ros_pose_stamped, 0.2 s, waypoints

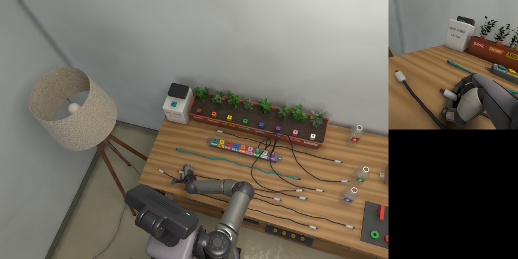R 410 182 798, -4 55 -84, 100 7 0, 9, tips 14 24 90, 15 55 91, 5 36 62, -8 34 56. Base. Camera -33 -305 2460, 38 27 -89, 33 -93 -15
pose: {position: {x: 0.4103, y: 0.1817, z: 0.7982}, orientation: {x: -0.655, y: -0.700, z: -0.195, w: 0.209}}
gripper: {position: 0.0087}
thumb: {thumb_x: 0.0145, thumb_y: 0.0241, thumb_z: 0.0901}
index: {index_x: 0.0146, index_y: 0.0545, index_z: 0.0914}
middle: {middle_x: 0.0052, middle_y: 0.0364, middle_z: 0.0624}
ring: {ring_x: -0.0083, ring_y: 0.0338, ring_z: 0.0555}
base: {forward: 0.0000, left: 0.0000, turn_left: 0.000}

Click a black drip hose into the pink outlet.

pose: {position: {x: 0.4103, y: 0.1813, z: 0.7969}, orientation: {x: -0.655, y: -0.699, z: -0.195, w: 0.209}}
gripper: {position: 0.0104}
thumb: {thumb_x: 0.0141, thumb_y: 0.0230, thumb_z: 0.0903}
index: {index_x: 0.0137, index_y: 0.0551, index_z: 0.0914}
middle: {middle_x: 0.0049, middle_y: 0.0372, middle_z: 0.0621}
ring: {ring_x: -0.0083, ring_y: 0.0339, ring_z: 0.0557}
base: {forward: -0.0001, left: -0.0001, turn_left: 0.000}
